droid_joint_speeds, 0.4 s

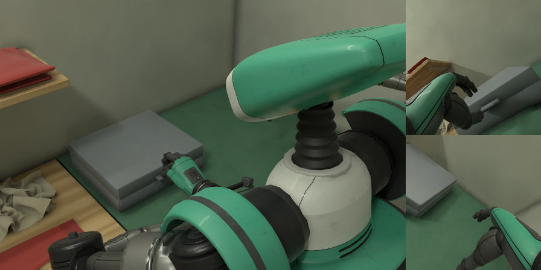R joints 111 91 -95 123 -109 55 -145, 510 -332 171, 11 6 -99, 99 6 11, 96, tips 15 -12 123, 24 106 124, 6 106 126, -10 40 66, -21 39 59. L joints 73 26 -101 123 -31 -101 96, 485 -13 103, 77 0 -64, -64 -2 -77, 40, tips 15 -21 125, 23 -77 126, 6 -75 126, -10 -41 61, -22 -40 55. Torso joints 179. Base. Camera -194 457 789, 63 -53 -56, -64 -77 0

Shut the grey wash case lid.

[0.00, 0.00, 0.00, 0.00, 0.00, 0.00, 0.00, 0.00, 0.000, 0.000, 0.000, 0.000, 0.000, 0.000, 0.000, 0.000, 0.000, 0.000, 0.000, 0.000, 0.000, 0.000, 0.000, 0.10, 0.03, 0.57, 0.37, 0.92, -0.09, -0.37, 0.04, 0.000, 0.055, -0.001, 0.001, -0.043, -0.001, 0.000, -0.054, 0.000, 0.000, 0.000, 0.004, -0.001, 0.001, 0.006, -0.002, 0.000, 0.000, 0.000]
